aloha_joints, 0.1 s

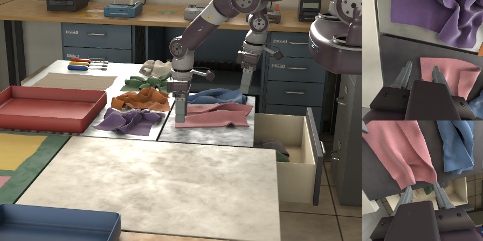R joints -8 54 1 138 6 -22 9, 337 -157 905, 13 -2 -99, -10 -100 0, 56. L joints -23 70 31 35 0 44 23, 535 -12 843, 0 0 -100, 1 -100 0, 54. Torso joints 822. Base. Camera 334 1695 1456, 11 -93 -34, -99 -12 2
[-0.401, 1.215, 0.546, 0.606, -0.001, 0.769, 0.408, 0.58, -0.148, 0.948, 0.026, 2.414, 0.099, -0.379, 0.152, 0.60, 0.822, 0.000, 0.000, 0.000]

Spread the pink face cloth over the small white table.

[-0.403, 1.231, 0.540, 0.596, 0.007, 0.763, 0.457, 0.58, -0.169, 0.961, 0.025, 2.399, 0.108, -0.367, 0.147, 0.60, 0.822, 0.000, 0.000, 0.000]
